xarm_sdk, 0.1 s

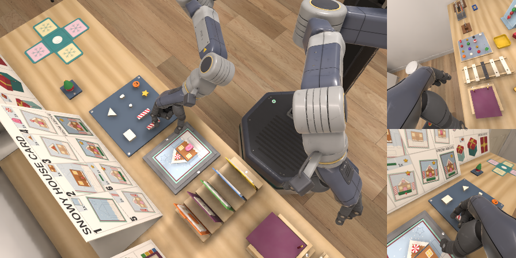R 575 -214 74, 40 21 -89, 37 -93 -5, 29, tips 15 19 124, 15 81 126, 7 43 74, -10 40 66, -22 39 60. L 554 195 276, 19 -12 -98, 20 -97 16, 96, tips 15 12 123, 21 -106 124, 4 -106 125, -13 -107 122, -28 -104 102. Camera 812 142 922, -30 -32 -90, -68 73 -3
right.set_servo_cartesian([575.4, -214.3, 74.4, -176.6, -26.4, 20.5])
right.set_gripper_position(253)
right.move_thumb(14.9, 18.5, 124.2)
right.move_index(14.9, 80.8, 125.6)
right.move_middle(6.6, 43.4, 74.1)
right.move_ring(-9.8, 40.3, 66.0)
right.move_little(-21.6, 39.1, 59.6)
left.set_servo_cartesian([554.4, 195.1, 276.2, 170.9, -9.0, 13.4])
left.set_gripper_position(850)
left.move_thumb(15.0, 12.0, 123.1)
left.move_index(21.1, -105.7, 124.2)
left.move_middle(4.0, -106.2, 125.3)
left.move_ring(-12.6, -106.9, 121.5)
left.move_little(-28.2, -104.4, 102.2)

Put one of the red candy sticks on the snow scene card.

right.set_servo_cartesian([574.8, -224.2, 77.8, -175.9, -28.6, 28.7])
right.set_gripper_position(223)
right.move_thumb(14.9, 19.5, 124.2)
right.move_index(14.9, 75.8, 125.6)
right.move_middle(6.6, 43.5, 73.7)
right.move_ring(-9.8, 39.7, 65.4)
right.move_little(-21.4, 39.1, 59.7)
left.set_servo_cartesian([554.1, 195.0, 276.5, 170.9, -9.0, 13.4])
